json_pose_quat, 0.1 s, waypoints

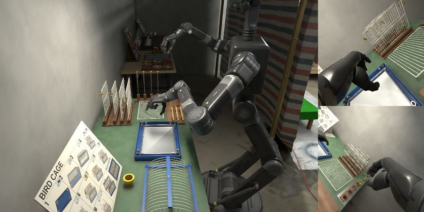R 490 -289 377, 26 22 -94, 72 60 34, 13, tips 15 32 125, 24 60 125, 6 61 125, -10 40 66, -22 39 60. L 464 152 137, 31 -1 -95, -95 -1 -31, 48, tips 15 -4 123, 15 -91 126, 6 -44 74, -10 -40 66, -21 -39 60. Base. Camera 131 1292 752, 23 -87 -44, -97 -25 -2
{"right": {"position": [0.490, -0.289, 0.377], "rotation": [0.072, 0.417, 0.892, 0.157], "gripper": 0.013, "thumb": [0.015, 0.032, 0.125], "index": [0.024, 0.060, 0.125], "middle": [0.006, 0.061, 0.125], "ring": [-0.010, 0.040, 0.066], "little": [-0.022, 0.039, 0.060]}, "left": {"position": [0.464, 0.152, 0.137], "rotation": [0.107, -0.703, 0.694, -0.113], "gripper": 0.048, "thumb": [0.015, -0.004, 0.123], "index": [0.015, -0.091, 0.126], "middle": [0.006, -0.044, 0.074], "ring": [-0.010, -0.040, 0.066], "little": [-0.021, -0.039, 0.060]}, "base": [0.000, 0.000, 0.000]}

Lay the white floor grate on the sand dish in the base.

{"right": {"rotation": [0.076, 0.415, 0.893, 0.157], "ring": [-0.010, 0.041, 0.065], "little": [-0.021, 0.039, 0.060]}, "left": {"position": [0.481, 0.126, 0.137], "rotation": [0.101, -0.663, 0.734, -0.107], "gripper": 0.036, "thumb": [0.016, -0.015, 0.107], "index": [0.015, -0.085, 0.116], "middle": [0.006, -0.043, 0.076]}, "base": [0.000, -0.001, 0.000]}
